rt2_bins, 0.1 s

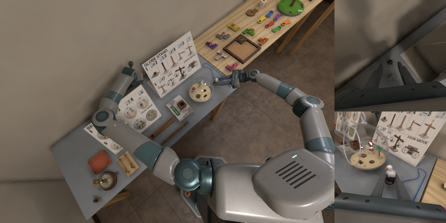R 745 49 840, 11 84 -53, 99 -13 0, 33. L 676 631 892, 33 9 -94, 28 -96 0, 54. Base. Camera 75 258 1898, 36 12 -93, 10 -99 -9

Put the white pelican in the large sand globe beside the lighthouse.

0 121 124 142 116 130 128 209 128 128 128 128 128 128 148 128 128 128
